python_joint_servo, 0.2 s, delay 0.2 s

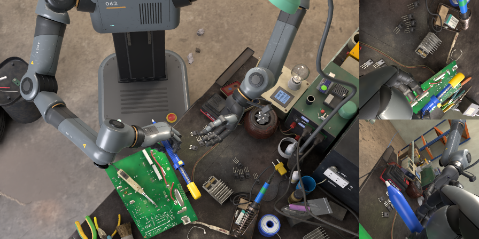R joints 49 29 -36 83 -85 73 99, 522 73 148, 22 35 -91, -45 86 22, 16, tips 17 30 123, 25 62 125, 6 63 125, -13 56 121. L joints -36 118 11 121 -2 22 -101, 518 193 200, 49 -87 -2, -8 -7 99, 52, tips 17 -13 123, 27 -81 124, 6 -81 124, -16 -81 121. Torso joints 515. Camera 1071 32 1545, -41 5 -91, 8 100 2
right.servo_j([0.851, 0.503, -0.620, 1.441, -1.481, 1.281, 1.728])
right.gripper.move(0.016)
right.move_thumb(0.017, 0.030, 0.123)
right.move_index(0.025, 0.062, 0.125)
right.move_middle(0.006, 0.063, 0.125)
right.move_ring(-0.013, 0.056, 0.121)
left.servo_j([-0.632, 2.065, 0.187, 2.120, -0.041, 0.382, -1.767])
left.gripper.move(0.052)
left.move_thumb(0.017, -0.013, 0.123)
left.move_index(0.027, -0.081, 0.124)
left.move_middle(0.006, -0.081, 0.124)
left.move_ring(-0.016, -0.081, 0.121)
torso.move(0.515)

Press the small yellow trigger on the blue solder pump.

right.servo_j([0.868, 0.519, -0.560, 1.365, -1.372, 1.379, 1.631])
right.gripper.move(0.001)
right.move_thumb(0.020, 0.058, 0.113)
right.move_index(0.024, 0.045, 0.119)
right.move_middle(0.006, 0.054, 0.121)
right.move_ring(-0.013, 0.053, 0.120)
left.servo_j([-1.103, 2.247, 0.620, 2.142, 0.752, 0.308, -2.326])
left.move_index(0.026, -0.081, 0.124)
